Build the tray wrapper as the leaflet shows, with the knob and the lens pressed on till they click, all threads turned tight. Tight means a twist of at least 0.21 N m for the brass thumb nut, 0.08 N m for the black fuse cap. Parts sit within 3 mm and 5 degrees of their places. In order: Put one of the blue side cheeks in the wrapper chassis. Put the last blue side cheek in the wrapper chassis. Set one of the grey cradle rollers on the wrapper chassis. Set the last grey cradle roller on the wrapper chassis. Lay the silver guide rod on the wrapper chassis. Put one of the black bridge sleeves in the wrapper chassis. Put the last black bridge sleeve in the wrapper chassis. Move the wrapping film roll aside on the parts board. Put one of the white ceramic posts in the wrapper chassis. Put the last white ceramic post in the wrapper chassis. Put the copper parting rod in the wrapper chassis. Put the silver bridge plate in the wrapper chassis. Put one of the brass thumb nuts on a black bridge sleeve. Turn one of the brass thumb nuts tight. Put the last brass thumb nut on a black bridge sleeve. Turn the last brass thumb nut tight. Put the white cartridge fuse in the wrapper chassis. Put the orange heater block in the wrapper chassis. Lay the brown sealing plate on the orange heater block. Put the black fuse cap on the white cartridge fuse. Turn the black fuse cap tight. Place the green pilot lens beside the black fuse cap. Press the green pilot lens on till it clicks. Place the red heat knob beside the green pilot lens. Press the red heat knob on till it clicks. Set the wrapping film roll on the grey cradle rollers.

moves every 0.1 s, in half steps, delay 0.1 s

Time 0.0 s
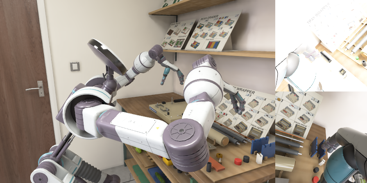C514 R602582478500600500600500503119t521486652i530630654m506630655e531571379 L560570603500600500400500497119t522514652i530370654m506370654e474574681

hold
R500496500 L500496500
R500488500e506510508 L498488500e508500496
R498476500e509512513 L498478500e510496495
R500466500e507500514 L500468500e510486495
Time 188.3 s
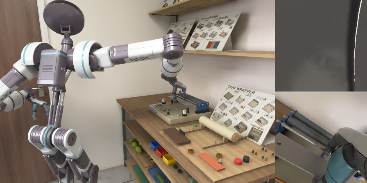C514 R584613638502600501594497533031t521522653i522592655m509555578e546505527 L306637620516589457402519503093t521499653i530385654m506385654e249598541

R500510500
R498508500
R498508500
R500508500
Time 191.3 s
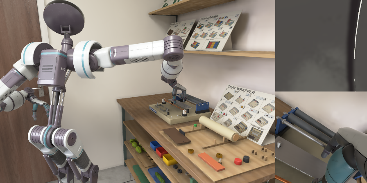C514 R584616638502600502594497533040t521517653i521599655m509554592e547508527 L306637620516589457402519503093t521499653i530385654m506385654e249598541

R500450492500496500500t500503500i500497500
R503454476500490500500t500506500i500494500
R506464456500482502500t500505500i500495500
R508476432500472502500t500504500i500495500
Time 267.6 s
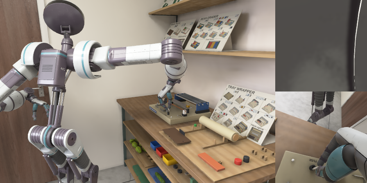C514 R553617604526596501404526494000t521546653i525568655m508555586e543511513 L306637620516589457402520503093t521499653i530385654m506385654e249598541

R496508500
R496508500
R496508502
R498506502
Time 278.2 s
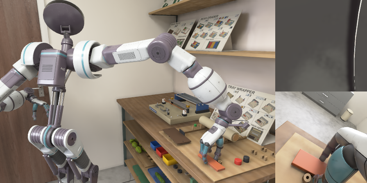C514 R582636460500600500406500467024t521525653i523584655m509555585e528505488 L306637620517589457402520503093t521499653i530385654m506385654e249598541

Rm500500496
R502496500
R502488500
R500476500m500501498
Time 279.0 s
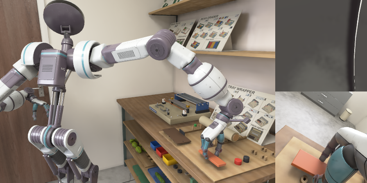C514 R583629461500600500405500469025t521525653i523584655m509556579e526501487 L306637620516589457402519503093t521499653i530385654m506385654e249598541

R536464538502542500500
R539468550500552502500
R537470558500558502500
R533470564502560500500e506518504
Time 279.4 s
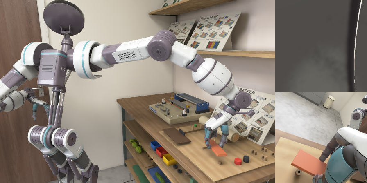C514 R590621469500600499400500499025t521525653i523584655m509556579e529503489 L306637620516589457402519503093t521499653i530385654m506385654e249598541

R526468568502560498500
R520470569502560500500
R518472569502560500500
R516476571502560500500
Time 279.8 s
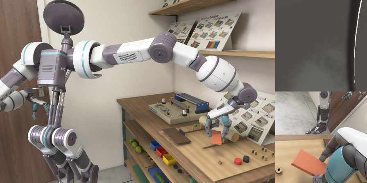C514 R596614483500600499410500543025t521525653i523584655m509556579e529505490 L306637620516589457402519503093t521499653i530385654m506385654e249598541

R512480573502560500500
R510484573502560498500e475476473
R508486573502560498500e472474470
R506488572502560498500e471470472
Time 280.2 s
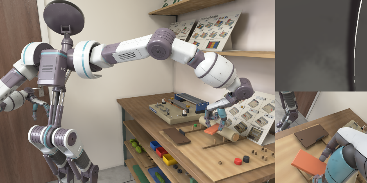C514 R600610499500600499437501578025t521525653i523584655m509556579e526500487 L307637620516589457402519503093t521499653i530385654m506385654e249598541

R506490574502560498500
R504490574502560498500
R500490574502560498500
R498490574502562498500
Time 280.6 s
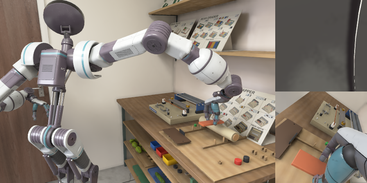C514 R601608515499600499478501597025t521525653i523584655m509556579e521492483 L306637620516589457402519503093t521499653i530385654m506385654e249598541

R498490574502562498500
R496492574502560496500
R494492574502560496500e480454503
R492492574502560498500e485452513
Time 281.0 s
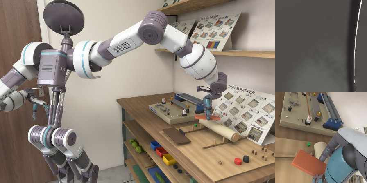C514 R601606531499600499523501597025t521525653i523584655m509556579e516481483 L306637620516589457402519503093t521499653i530385654m506385654e249598541

R490492576502560498500e494446528
R488492577500560498500e504442544
R486492581500560498500
R481492591500558498500
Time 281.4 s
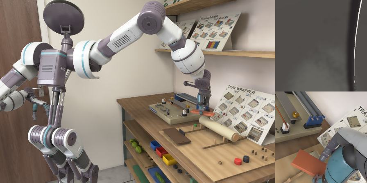C514 R600605547499600500564501577025t521525653i523584655m509556579e516470490 L306637620516589457402519503093t521499653i530385654m506385654e249598541

R477492599500554498500e523448589
R468492612498546498500e527460594
R459494624498538498500t502525494i503478494e529470596
R451496634498526498500
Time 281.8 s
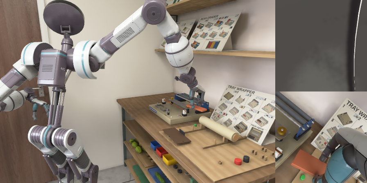C514 R595603569500600500589500546025t521525653i523584655m509556579e521459509 L306637620516589457402519503093t521499653i530385654m506385654e249598541

R445500637500514500500
R437506637
R431510632e535528556
R423516628e539542552
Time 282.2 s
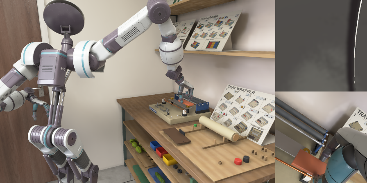C514 R584603598500600500594500534024t521525653i523584655m509556579e528458526 L306637621516589457402519503093t521499653i530385654m506385654e249598541

R417522624e546560545
R408528613e550578535
R405532599e550594531
R412538575e547606521
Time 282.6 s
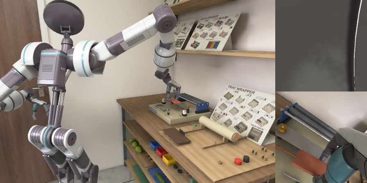C514 R566607625500600499594500534024t521525653i523584655m509556579e538470536 L306637620516589457402519503093t521499653i530385654m506385654e249598541

R427544556e541610512
R452544535502500500500e530598510
R473542517
R488532507
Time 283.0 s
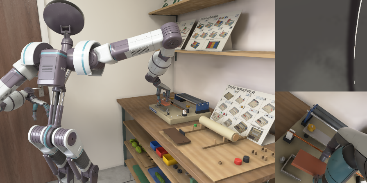C514 R550617638500600499594500534024t521525653i523584655m509556579e546493540 L306637620516589457402519503093t521499653i530385654m506385654e249598541

R498518504
R500510500
R500502500
hold
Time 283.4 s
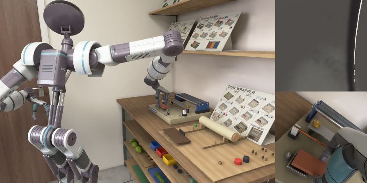C514 R549622639500600500594500534024t521525653i523584655m509556579e548501539 L306637620516589457402519503093t521499653i530385654m506385654e249598541

hold
R500502500
R500504500502502500500
R498506500
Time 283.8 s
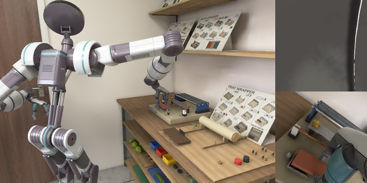C514 R549622639500600500594500534024t521525653i523584655m509556579e548501539 L306637620517589457402520503093t521499653i530385654m506385654e249598541

R498506500
R500508500
R500508500
R500508500
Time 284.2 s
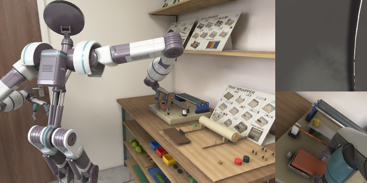C514 R548623639500600501594500533024t521525653i523584655m509556579e549504538 L306637620516589457402519503093t521499653i530385654m506385654e249598541

R500508500
R500508498
R500508498
R500508500
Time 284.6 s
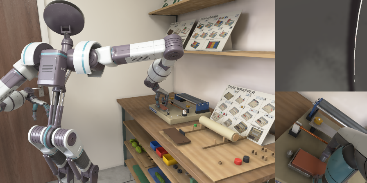C514 R549626639500600501594500533024t521525653i523584655m509556579e549506537 L306637620516589457402519503093t521499653i530385654m506385654e249598541

R500508500
R500506500
hold
hold
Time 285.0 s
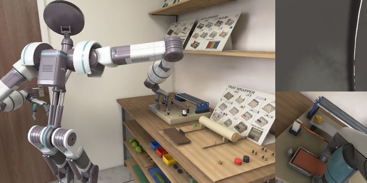C514 R549627639500600501594500533024t521525653i523584655m509556579e549509537 L306637620516589457402519503093t521499653i530385654m506385654e249598541

Rt501513498i502487497
Rt500501500i500499500
Rt500499500i500501500
hold
Rt500499500
Ri500501500
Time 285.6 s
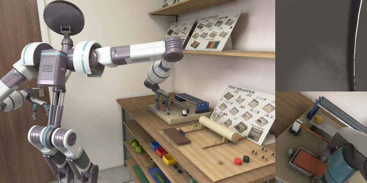C514 R549627639500600501594500533028t521523653i522587655m509556579e549509537 L306637620517589457402520503093t521499653i530385654m506385654e249598541

Rt500496500i499504500
Rt501495500i499509500m500499506
Rt501496500i499509499m500500507
Rt501500500i499508499m500500507
Rt500503500i500503500m500500507
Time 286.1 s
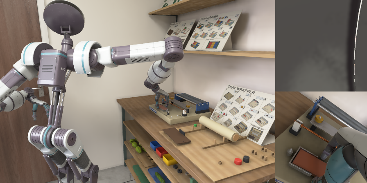C514 R549627639500600501594500533036t522519653i521595654m509555584e549509537 L306637620517589457402520503093t521499653i530385654m506385654e249598541

Ri500499500m500499506
Rt499503500i500497500m500499505
Ri500497500m500500503
Rt500502500
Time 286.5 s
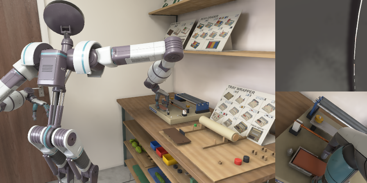C514 R549627639500600501594500533032t521522653i521595654m509554592e549509537 L306637620517589457402520503093t521499653i530385654m506385654e249598541

hold
R500498500
R500492500
R500482500t500499500
R498468500e495450510
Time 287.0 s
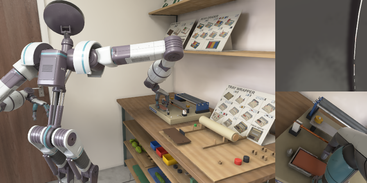C514 R549626639500600501594500533031t521523653i521594654m509554592e549508537 L306637620516589457402519503093t521499653i530385654m506385654e249598541

R498460500t500499500e491442516
R500458502e489444511
R500466498
R502468500
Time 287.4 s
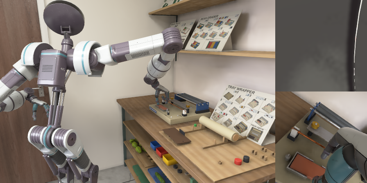C514 R548618639500600501594499533032t521522653i521594654m509554592e547497539 L306637620517589457402520503093t521499653i530385654m506385654e249598541

R500484500
R500494500
hold
hold
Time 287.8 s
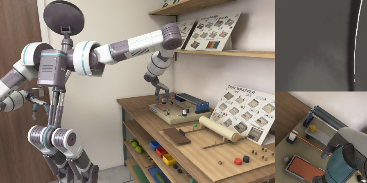C514 R548615639500600501594500533032t521522653i521594654m509554592e546492540 L306637620516589457402520503093t521499653i530385654m506385654e249598541

hold
Re503518490
Re505534478
Re505540474
Re503540476
